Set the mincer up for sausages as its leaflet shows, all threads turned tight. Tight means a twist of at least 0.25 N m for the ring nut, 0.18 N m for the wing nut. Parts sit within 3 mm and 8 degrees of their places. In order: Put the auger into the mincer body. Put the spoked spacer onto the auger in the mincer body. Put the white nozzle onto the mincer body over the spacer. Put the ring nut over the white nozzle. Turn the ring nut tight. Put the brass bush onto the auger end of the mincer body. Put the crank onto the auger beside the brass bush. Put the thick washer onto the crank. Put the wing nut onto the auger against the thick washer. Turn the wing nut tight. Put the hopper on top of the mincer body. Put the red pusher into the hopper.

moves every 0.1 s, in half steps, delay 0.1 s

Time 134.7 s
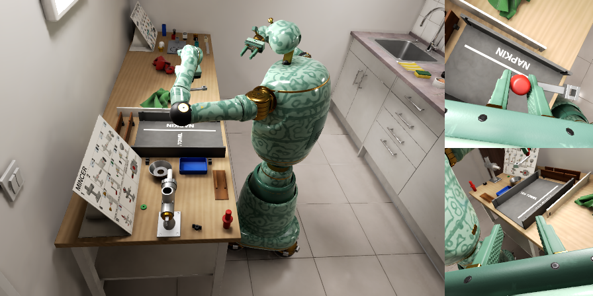C541 R547676654449534421416500554050e639686678 L470685569485590541594500534024e475663479

R502496498500500500500
L502496498
B500501501
B498505506
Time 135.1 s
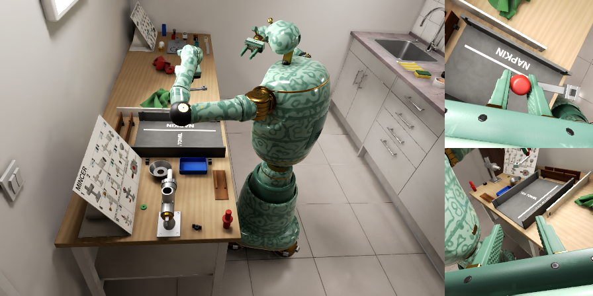C541 R547676654449534421416500554050e639685678 L470684569484590542594501534024e475663479

B495512514
B492520523
R499496492500500500500 L499498494500500498500 B489527531
B486533539
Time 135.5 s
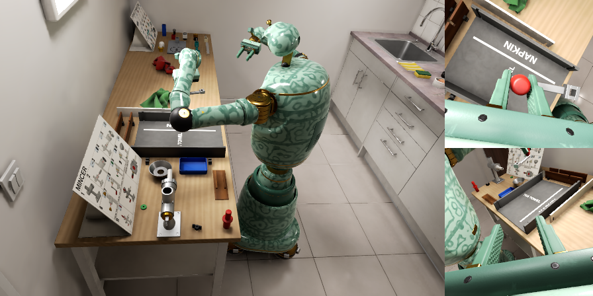C541 R540676645453534419414500550050e633685675 L467684556482590540592501539024e476663470

B483538545
B481543551
B480547555
B479549556
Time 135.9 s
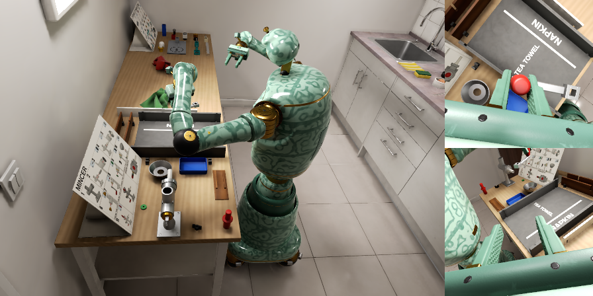C541 R523676617464534413407500538050e612686661 L464684520478590537586500551024e484663438

B478550558
B478549558
B479548556
B481545552
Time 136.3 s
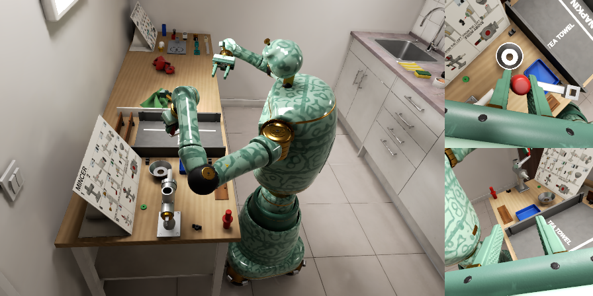C541 R508676581480534408402500522050e589686639 L466684474472590533576500565024e500663397

B483541547
B485535541
B488529534
B491523526
